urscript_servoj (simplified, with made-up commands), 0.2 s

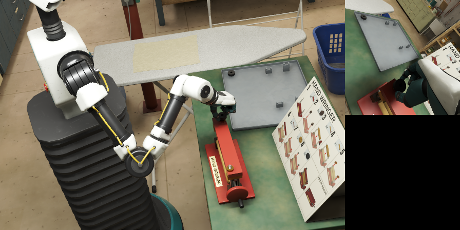R joints 10 37 126 39 -91 11, 443 -311 179, 0 0 -100, 98 22 0, 15, tips 14 27 124, 16 69 125, 6 45 74, -10 41 66, -21 40 60. Torso joints 445. Base. Camera -82 -1406 1291, 22 71 -66, 90 -40 -14
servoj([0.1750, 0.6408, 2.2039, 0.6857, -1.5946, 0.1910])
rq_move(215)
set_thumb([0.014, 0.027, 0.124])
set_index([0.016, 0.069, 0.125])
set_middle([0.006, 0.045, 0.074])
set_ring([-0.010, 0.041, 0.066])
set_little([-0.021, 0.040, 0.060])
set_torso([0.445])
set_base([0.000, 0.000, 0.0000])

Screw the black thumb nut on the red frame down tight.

servoj([0.1766, 0.6378, 2.2057, 0.6836, -1.5992, 0.1915])
rq_move(213)
set_thumb([0.017, 0.024, 0.124])
set_index([0.014, 0.072, 0.125])
set_little([-0.021, 0.040, 0.059])
set_base([0.000, 0.000, -0.0004])
